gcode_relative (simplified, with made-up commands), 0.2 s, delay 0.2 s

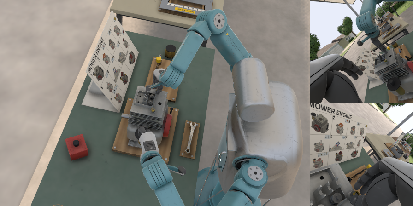R 478 -133 1025, 0 0 -100, 31 -95 0, 12, tips 15 33 124, 22 59 125, 4 61 126. L 479 211 1127, 13 -32 -94, -35 87 -34, 82, tips 15 2 125, 21 -96 126, 4 -96 125. Base. Camera 459 779 2169, 1 -59 -81, -99 -14 9

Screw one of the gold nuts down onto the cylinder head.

T1 G91 G1 X-0.6 Y0.5 Z-0.2 A0.0 B0.0 C23.9 S13.1
T1 M100 (index) -1.0 0.0 0.1
